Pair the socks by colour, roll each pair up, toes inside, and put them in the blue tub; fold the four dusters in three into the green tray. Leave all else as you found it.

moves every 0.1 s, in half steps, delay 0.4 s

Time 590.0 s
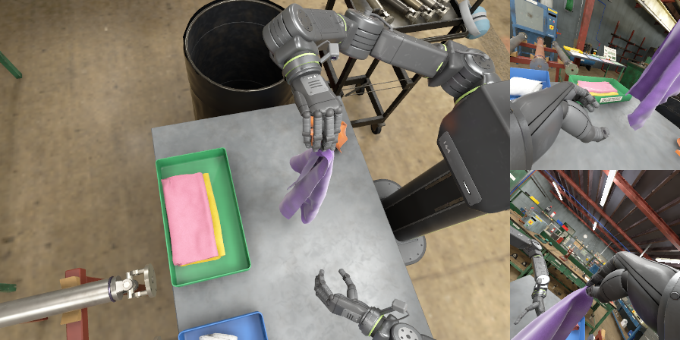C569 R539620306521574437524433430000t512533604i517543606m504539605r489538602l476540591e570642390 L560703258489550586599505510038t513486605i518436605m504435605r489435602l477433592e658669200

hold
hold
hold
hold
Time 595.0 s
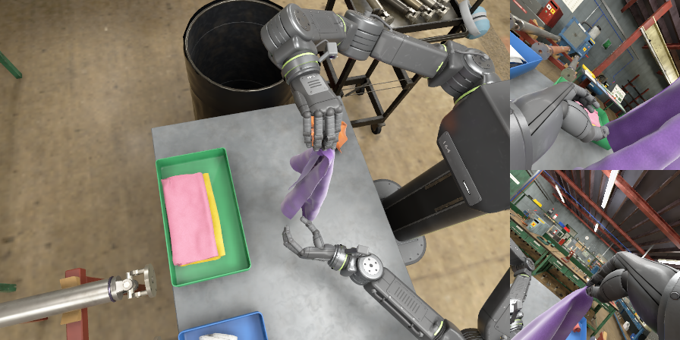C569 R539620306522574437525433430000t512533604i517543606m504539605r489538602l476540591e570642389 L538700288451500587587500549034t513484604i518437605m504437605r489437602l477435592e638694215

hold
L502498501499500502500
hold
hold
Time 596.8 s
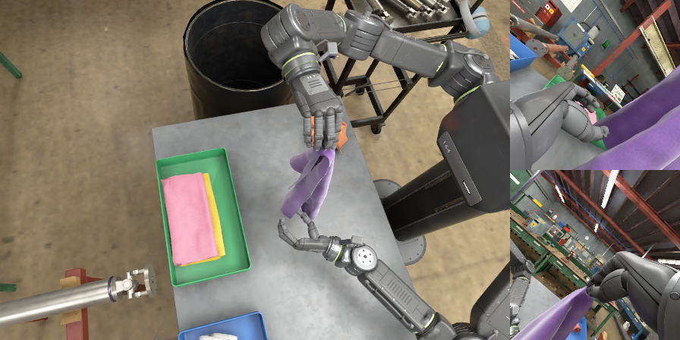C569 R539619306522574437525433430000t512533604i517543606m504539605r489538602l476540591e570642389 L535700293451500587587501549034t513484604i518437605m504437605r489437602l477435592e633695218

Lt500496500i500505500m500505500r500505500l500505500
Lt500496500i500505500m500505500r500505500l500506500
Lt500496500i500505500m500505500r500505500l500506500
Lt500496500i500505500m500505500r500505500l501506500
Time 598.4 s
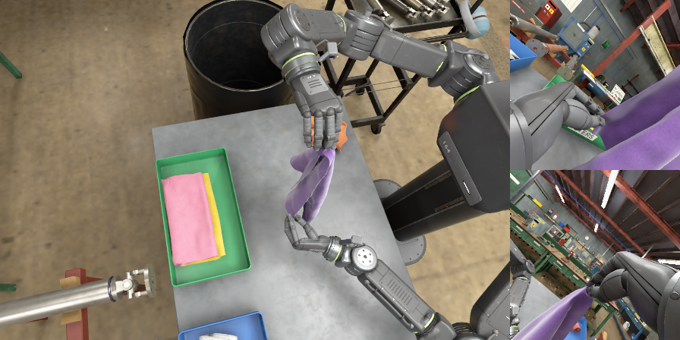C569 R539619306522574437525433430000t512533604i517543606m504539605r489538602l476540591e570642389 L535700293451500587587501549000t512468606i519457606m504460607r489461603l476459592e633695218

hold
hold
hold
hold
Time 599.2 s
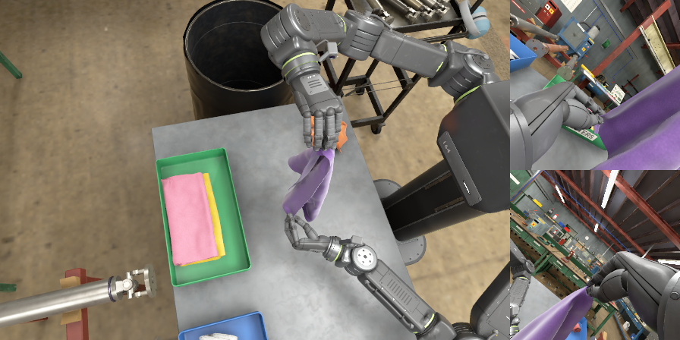C569 R539619306522574437525433430000t512533604i517543606m504539605r489538602l476540591e570642389 L535700293451500587587501549000t512464605i520459605m502460606r489462602l476460592e633695218

hold
hold
hold
hold
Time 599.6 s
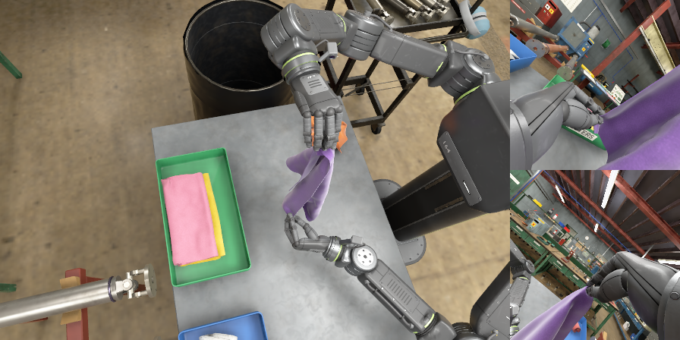C569 R539619306522574437525433430000t512533604i517543606m504539605r489538602l476540591e570642389 L535700293451500587587501549000t512464605i520459605m502460606r489462602l476460592e633695218

hold
hold
hold
hold
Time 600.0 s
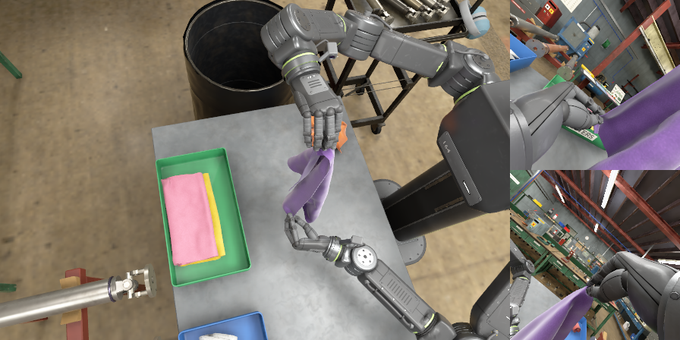C569 R539619306522574437525433430000t512533604i517543606m504539605r489538602l476540591e570642389 L535700293451500587587501549000t512464605i520459605m502460606r489462602l476460592e633695218

hold
hold
hold
Le489480495
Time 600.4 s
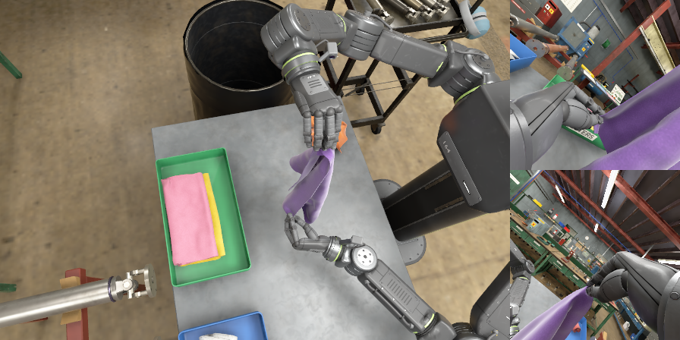C569 R539619306522574437525433430000t512533604i517543606m504539605r489538602l476540591e570642389 L535700293451500587587501549000t512464605i520459605m502460606r489462602l476460592e633695218

Le479464491
Le476452489
R502502511500502500500 L502490489494502501500e482448484
R501506524502506501500 L503480476488504504500e497452479
R501510536504510500500 L504470464481508507500e510456473
R501514543506512502500 L505462458477510509500e517460473
R500518545506514502500 L503458454474512512500
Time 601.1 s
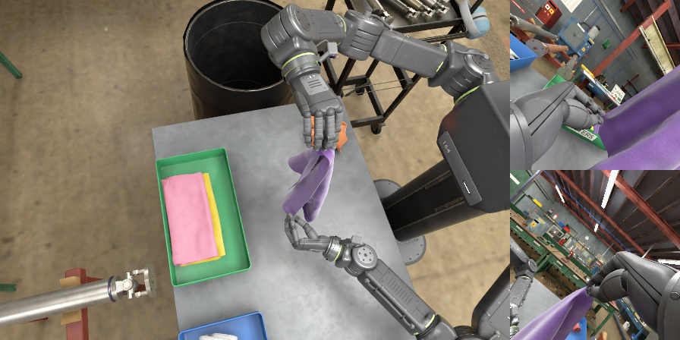C569 R539619306522574437525433430000t512533604i517543606m504539605r489538602l476540591e570642389 L535700293451500587587501549000t512464605i520459605m502460606r489462602l476460592e630688216

R499522547506514502500 L503454452472514513500
R499526547506516502500 L503452452471514512500
R499530547509516501500 L501448453471516512500
R501534546509516501500 L502442456468516513500
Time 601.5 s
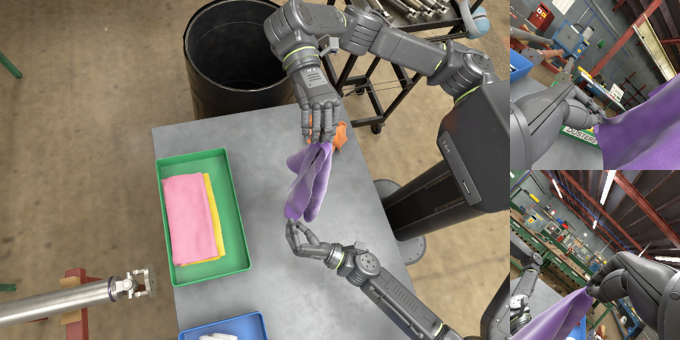C569 R539621311519575437522434428000t512533604i517543606m504539605r489538602l476540591e571643395 L536696288454506588589508546000t512464605i520459605m502460606r489462602l476460592e631682212

R501536546509516501500e522510555 L500440460467516514500
R499540542510518499500 L499436461463512517500
R498546539509520497500 L498434466463508517500
R498554539512522493500 L496428469462504518500
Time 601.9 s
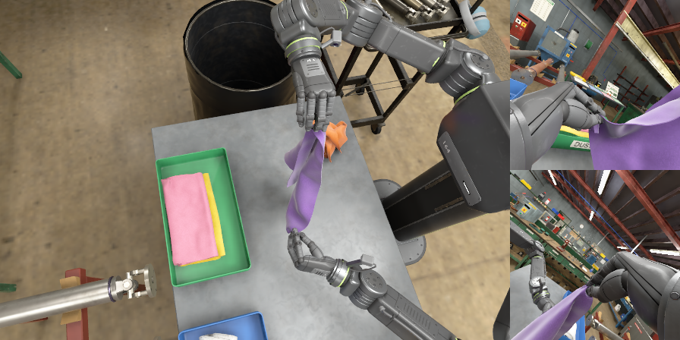C569 R538626319512578439515437423000t512533604i517543606m504539605r489538602l476540591e573646404 L536689280460518590591521536000t512464605i520459605m502460606r489462602l476460592e636676208

R498562539513522491500 L495424471461502520500
R500568538514522490500 L494420472460500522500
R500572533515522488500 L494418477460500522500
R500574526515522488500 L494420480460500522500
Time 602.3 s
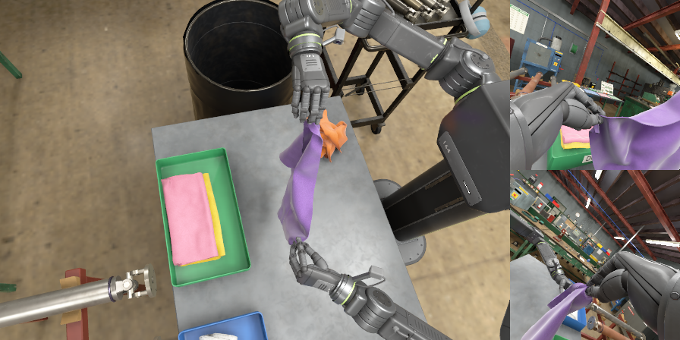C569 R537634327506582442505442419000t512533604i517543606m504539605r489538602l476540591e578649416 L536677272465536587590537521000t512464605i520460605m502460606r489462602l476460592e639671206

R500574522515522488500e524510532 L495422485460500522500
R501572513513522487500 L495430492462494518500
R500568507510520485500 L497436501465484513500
R502564501508518484500 L498440506469476508500
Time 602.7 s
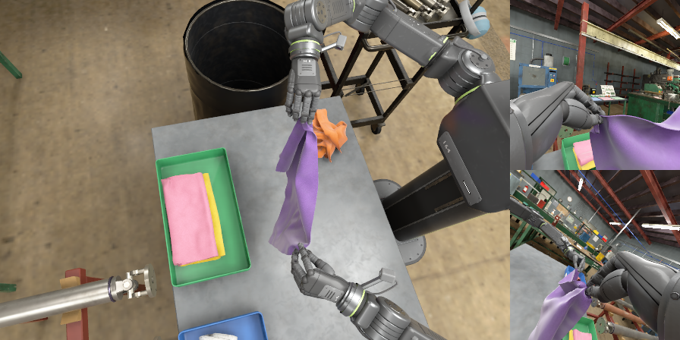C569 R536645333504585448492448415000t512534604i517543606m504540605r489538602l476540591e582651422 L534666267461549578586550512000t512464605i520460605m502460606r489462602l476460592e639664205

R502560497505518482500 L500442507472468506500e492450509
R504558493505516482500 L497446508475466505500e482468512
R505554489503516481500 L495448508477464506500
R504552486505516482500 L494452513477466506500
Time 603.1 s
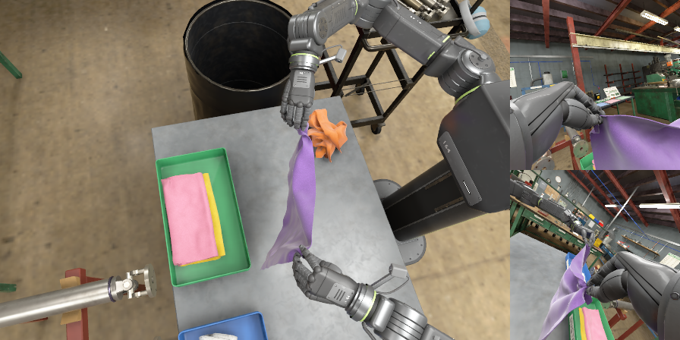C569 R536658335504589454477456413000t512534604i517543606m504540605r489538602l476540591e586653427 L533654265453561564579561501000t512464605i520460605m502460606r489462602l476460592e638654205

R505550484505514482500 L496454517478466508500
R505546482504514483500 L496460517480468506500
R506544480504514483500 L497464519481470504500
R508540477503512485500e490498486 L498466522481472504500
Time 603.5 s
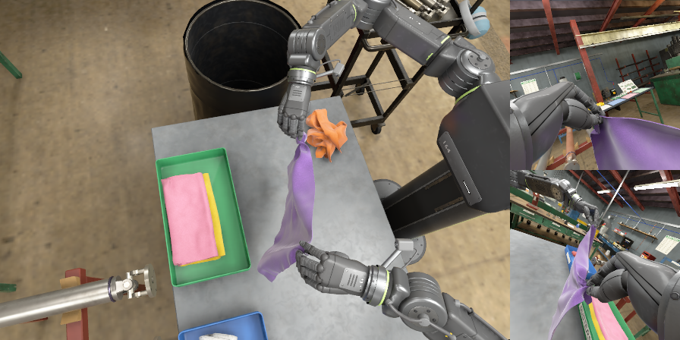C569 R536668335510589456464462415000t512534604i517543606m504540605r489538602l476540591e587656428 L531646265441568544577564506000t512464605i520460605m502460606r489462602l476460592e636647206

R508536477504512486500 L498470522482474505500
R508532477503512488500 L498474522483476504500
R508530477503510488500 L498480522486478503500
R507522481501508491500 L501484517489484502500
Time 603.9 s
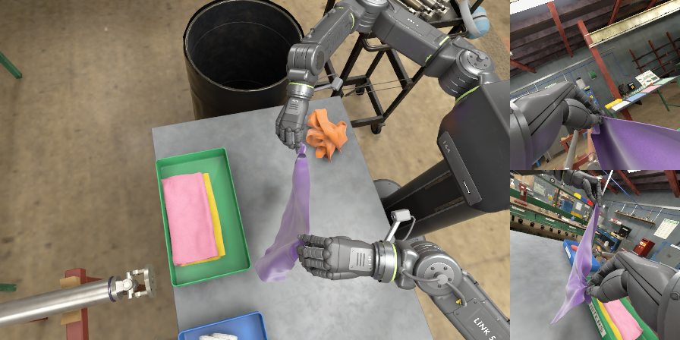C569 R537677331516589457453468418000t512534604i517543606m504540605r489538602l476540591e586657428 L530639268432570523573567512000t512464605i520460605m502460606r489462602l476460592e631643210

hold
L503496502497496501500
L503498499
hold
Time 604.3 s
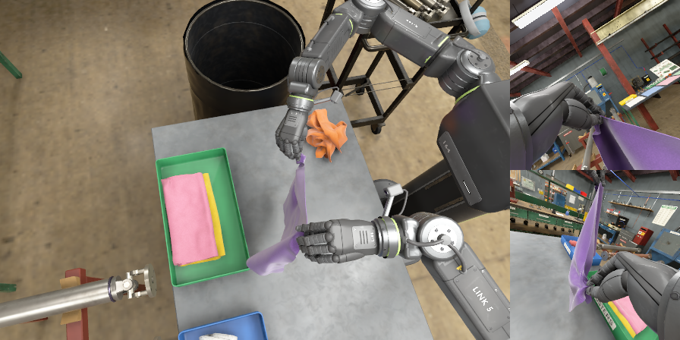C569 R538683327520588457445474421000t512534604i517543606m504540605r489538602l476540591e584657426 L529634271429570506570570516000t512464605i520460605m502461606r489462602l476460592e625639215

hold
hold
R501498498
R502498497
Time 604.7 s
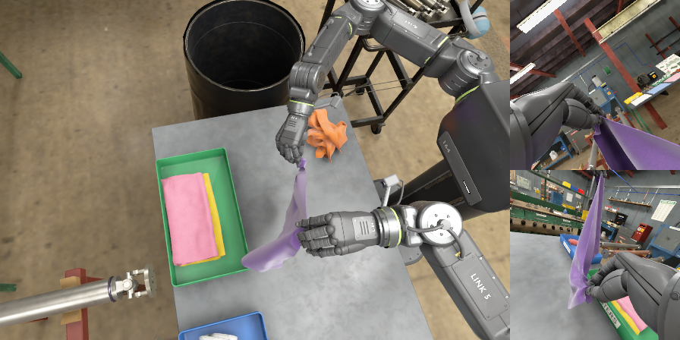C569 R539684326521588457443476422000t512534604i517543606m504540605r489538602l476540591e584657425 L529633272428569501568571517000t512464605i520460605m502461606r489462602l476460592e623637217

hold
hold
hold
hold
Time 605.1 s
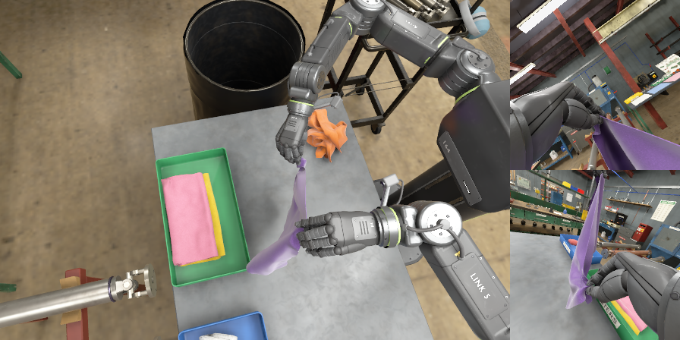C569 R538684326521588457443476422000t512534604i517543606m504540605r489538602l476540591e584657425 L529633272428569501568571517000t512464605i520460605m502461606r489462602l476460592e623637217

hold
hold
hold
hold
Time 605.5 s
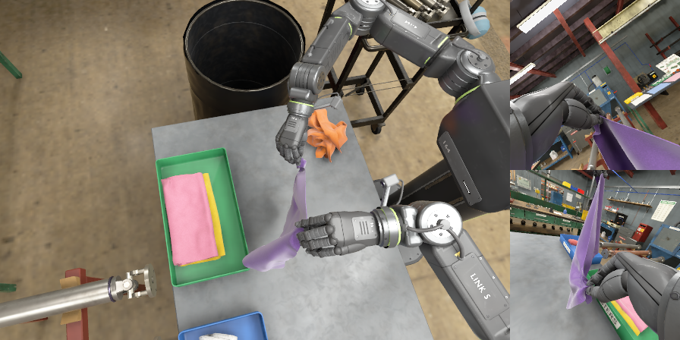C569 R538684326521588457443476422000t512534604i517543606m504540605r489538602l476540591e584657425 L529633272428569501568571517000t512464605i520460605m502461606r489462602l476460592e623637217

hold
hold
hold
hold
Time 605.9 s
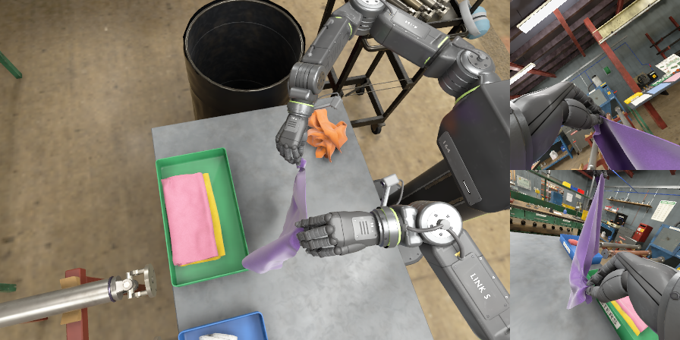C569 R538684326521588457443476422000t512534604i517543606m504540605r489538602l476540591e584657425 L529633272428569501568571517000t512464605i520460605m502461606r489462602l476460592e623637217

hold
hold
hold
hold
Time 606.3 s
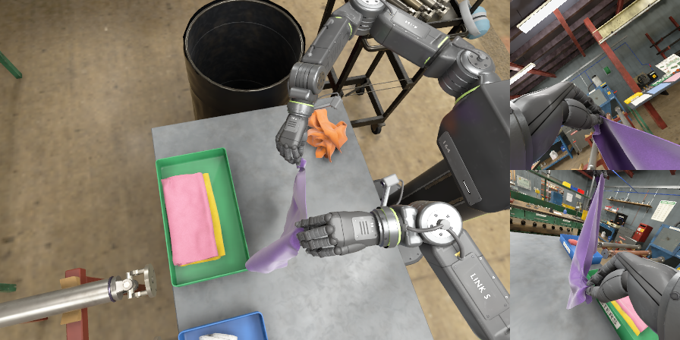C569 R538684326521588457443476422000t512534604i517543606m504540605r489538602l476540591e584657425 L529633272428569501568571517000t512464605i520460605m502461606r489462602l476460592e623637217

hold
hold
hold
hold
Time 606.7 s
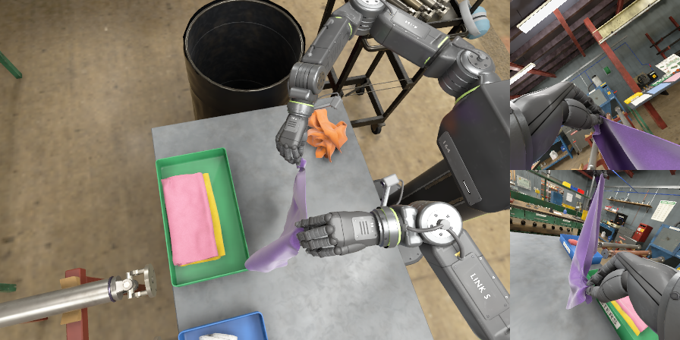C569 R538684326521588457443476422000t512534604i517543606m504540605r489538602l476540591e584657425 L529633272428569501568571517000t512464605i520460605m502461606r489462602l476460592e623637217

hold
hold
hold
hold
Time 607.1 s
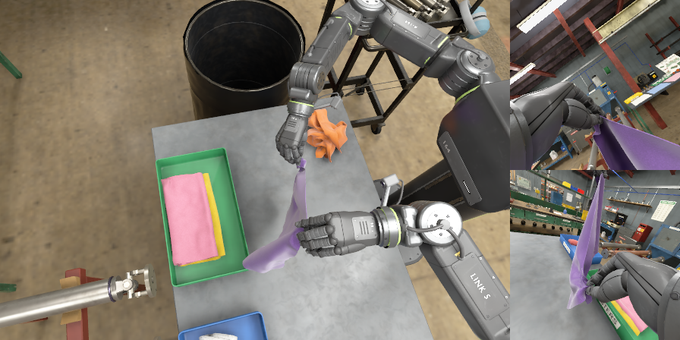C569 R538684326521588457443476422000t512534604i517543606m504540605r489538602l476540591e584657425 L529633272428569501568571517000t512464605i520460605m502461606r489462602l476460592e623637217

hold
Rt502512495i500491496m500499498r500503500l499503501
Rt501499499i501504500m499510501r499514501l498512502
Rt501485501i500517500m500521501r499524501l499522501
Rt500480501i499520500r500520500l501519500
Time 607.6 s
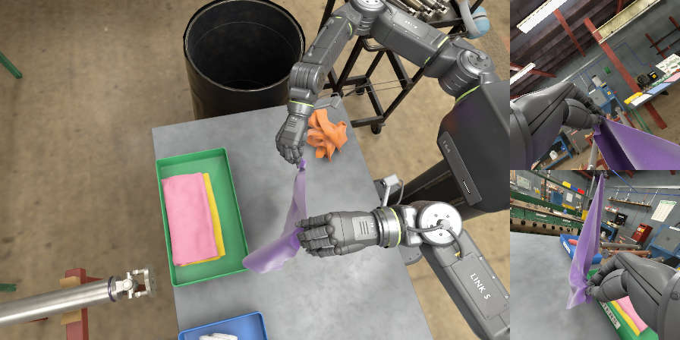C569 R538684326521588457443476422000t512534604i517543606m504540605r489538602l476540591e584657425 L529633272428569501568571517000t512464605i520460605m502461606r489462602l476460592e623637217

Ri499516499m501511499r501510499l502514499
Ri500508499m500508499r501507499l501507499
Rl501504499
hold
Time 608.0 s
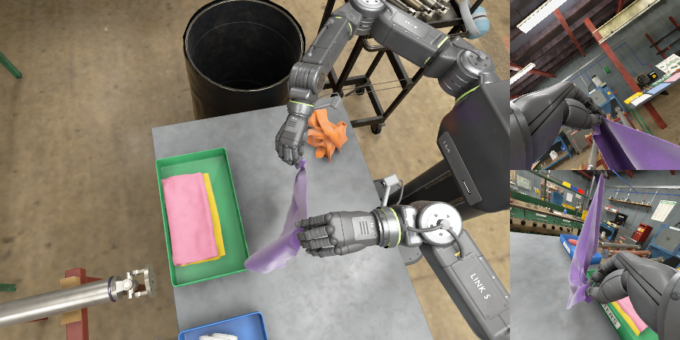C569 R538684326521588457443476422005t513531604i518548606m503549606r488551603l474552593e584657425 L529633272428569501568571517000t512464605i520460605m502461606r489462602l476460592e623637217

Rm500501500r500501500
hold
hold
hold
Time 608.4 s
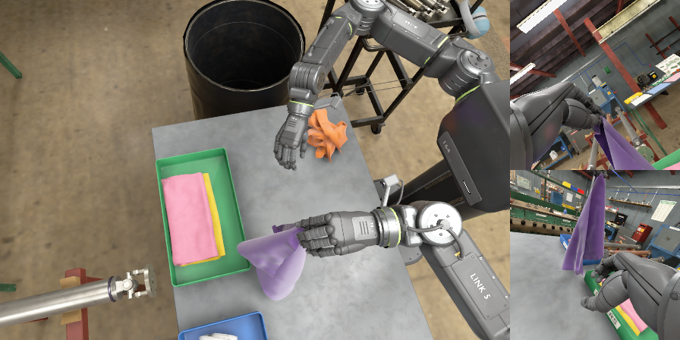C569 R538684326521588457443476422037t512514605i518564605m503564605r489564602l476566592e584657425 L529633272428569501568571517000t512464605i520460605m502461606r489462602l476460592e623637217

hold
hold
R505494508
R509484523
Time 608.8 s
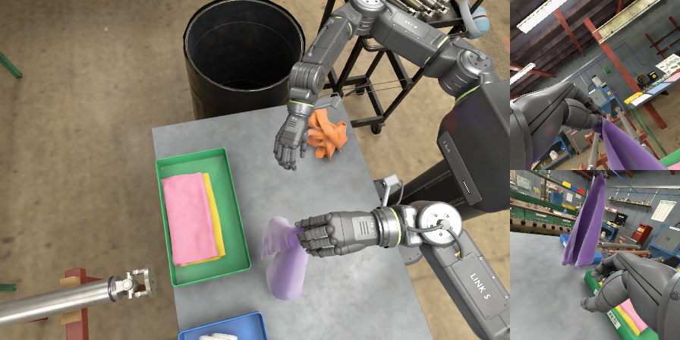C569 R538684326521588457443476422038t512514605i518565605m503565605r489565602l477567592e584657425 L529633272428569501568571517000t512464605i520460605m502461606r489462602l476460592e623637217

R514480533498502499500 L503498499500498500500
R517482532496506495500 L503498502498494499500
R517490530492510490500 L503496502498490499500
R514494526488516485500 L502496504497484498500
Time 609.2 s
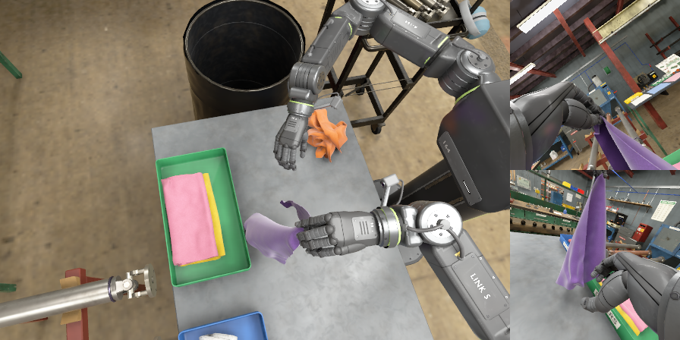C569 R538684326521588457443476422038t512514605i518565605m503565605r489565602l477567592e584657425 L529633272428569501568571517000t512464605i520460605m502461606r489462602l476460592e623637217

R515498524485520483500 L502494504498480496500e482478524
R514498523481524481500 L505492508498478496500t503482492
R514500523480526480500 L505488510498478496500e484456535
R515500521479526477500 L505488510496476495500e488446540
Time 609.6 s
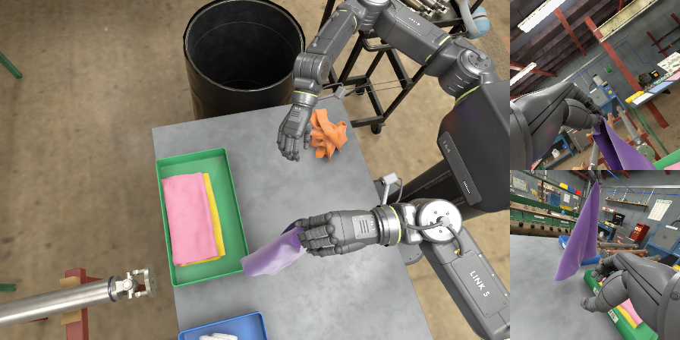C569 R541681332522586453439475425038t512514605i518565605m503565605r489565602l477567592e589657431 L529633272428570498568571519000t512464605i520460605m502461606r489462602l476460592e621636219

R515500517479526477500 L502486511496476495500e496430547
R515500514479528477500 L504488512496474495500e504414557
R514500511479530477500 L503488509498474496500e513404565
R515502510476530478500 L506488506498474496500e517404573
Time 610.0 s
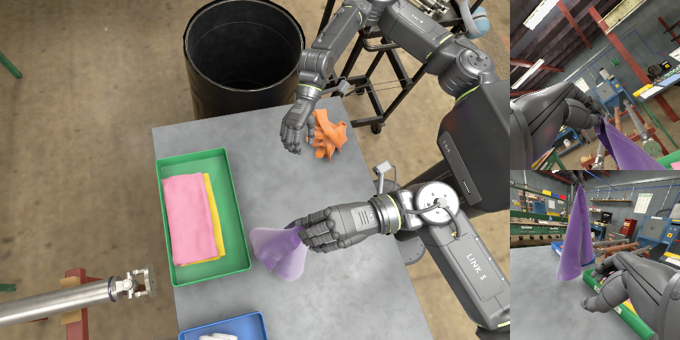C569 R543681335524579443427475436038t512514605i518565605m503565605r489565602l477567592e593658435 L529632273431571489567570526000t512464605i520460605m502461606r489462602l476460592e619632222

R516502508475530479500 L507490504498474496500e517416573
R516502505475532484500 L507490504496478495500e514432571
R517502504475534487500 L504492505498480496500e511446569
R520504499474532488500 L503494502498480496500e508456565
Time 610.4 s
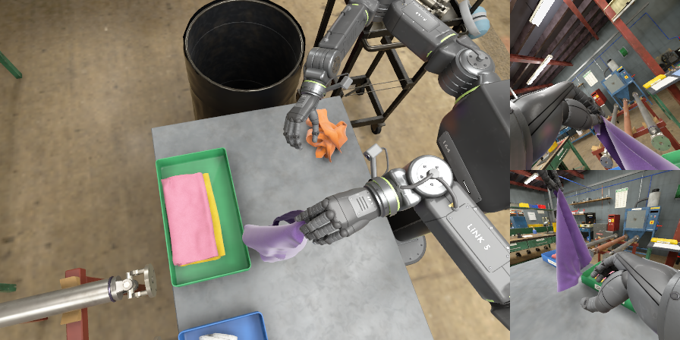C569 R545681337523567430415479452038t512514605i518565605m503565605r489565602l477567592e599658440 L529631275435573478565568534000t512464605i520460605m502461606r489462602l476460592e619619231

R522504495474530488500 L503494502498480496500e505464563
R520504494474530488500 L503494502498482496500e504468560
R518502495473532490500 L505494503498482496500e504474557
R516500494473532490500 L505496503499484497500e502478556
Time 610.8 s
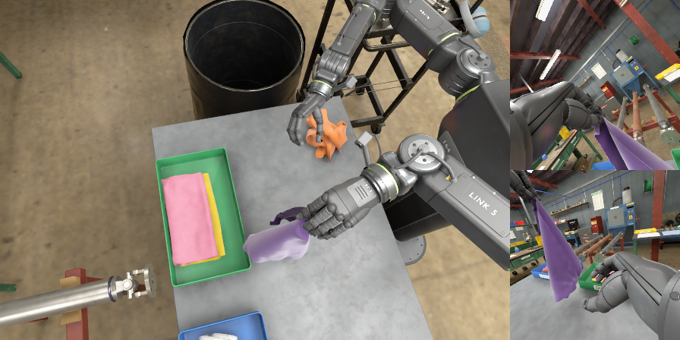C569 R546681339515554417405483472038t512514605i518565605m503565605r489565602l477567592e604658443 L529629275440574468561567541000t512464605i520459605m502461606r489462602l476460592e622606243

R514500493475530491500 L503496502499484497500e501484553
R514500490477528492500 L503496502499484497500e501486550
R512502489479526491500 L504498500499484497500e499490547
R512502489479524491500 L504496500499486497500e498492544
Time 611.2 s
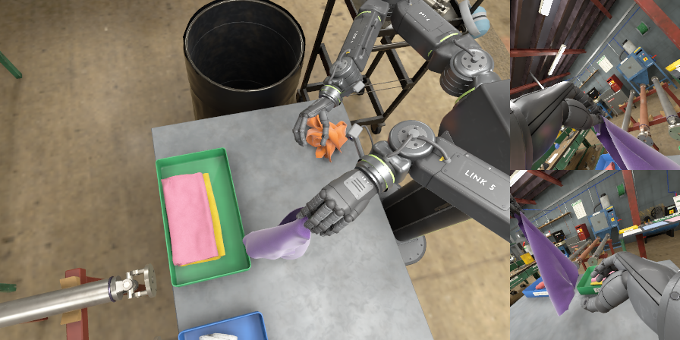C569 R549682338502541409401488492038t512514605i518565605m503565605r489565602l477567592e607663445 L530629276446574461558567547000t513464605i520459605m502461606r489462602l476460592e624600253

R512504489481522493500 L503498499499488497500e498494539
R513502487483520494500 L503498499498490499500
R509502489487516494500 L504498500498492499500e498496529
hold
